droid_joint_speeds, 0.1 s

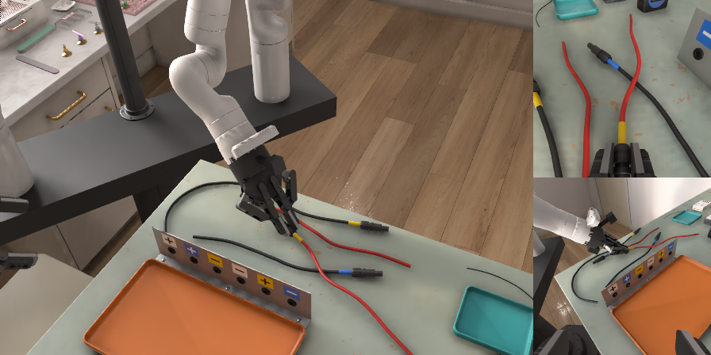R joints -35 36 -18 87 -41 83 114, 519 -281 228, -1 82 -57, 99 -9 -14, 85. L joints 34 43 -18 123 -73 -53 24, 527 112 30, 73 15 -67, 21 -98 0, 14. Camera 1096 -176 773, -65 29 -70, 46 89 -6

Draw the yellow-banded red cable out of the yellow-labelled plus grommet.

[0.00, 0.00, 0.00, 0.00, 0.00, 0.00, 0.00, 0.00, 0.00, 0.00, 0.00, 0.00, 0.00, 0.00, 0.00, 1.00]
